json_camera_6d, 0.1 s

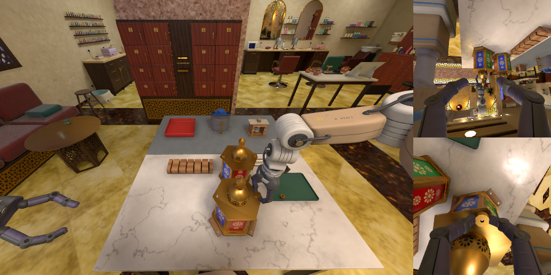R 203 223 542, -5 78 62, 30 61 -74, 17, tips 0 -17 145, 0 17 146. L -367 208 359, 79 31 53, -26 -61 75, 49, tips 0 33 146, 0 -32 147. Base. Camera 708, 0 -78 -63
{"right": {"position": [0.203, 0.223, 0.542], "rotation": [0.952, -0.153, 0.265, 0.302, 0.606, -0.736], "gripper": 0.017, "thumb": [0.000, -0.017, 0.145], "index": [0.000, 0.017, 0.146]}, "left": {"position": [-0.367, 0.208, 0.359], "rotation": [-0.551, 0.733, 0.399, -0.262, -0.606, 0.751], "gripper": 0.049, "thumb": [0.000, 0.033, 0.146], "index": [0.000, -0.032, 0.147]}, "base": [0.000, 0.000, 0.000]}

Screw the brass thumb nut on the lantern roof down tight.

{"right": {"position": [0.204, 0.222, 0.541], "rotation": [0.992, 0.113, -0.064, -0.121, 0.617, -0.778], "gripper": 0.002, "thumb": [0.000, 0.006, 0.133], "index": [0.000, -0.018, 0.127]}, "left": {"position": [-0.367, 0.208, 0.359], "rotation": [-0.552, 0.733, 0.398, -0.262, -0.606, 0.751], "gripper": 0.050, "thumb": [0.000, 0.033, 0.146], "index": [0.000, -0.033, 0.146]}, "base": [0.000, 0.000, 0.000]}
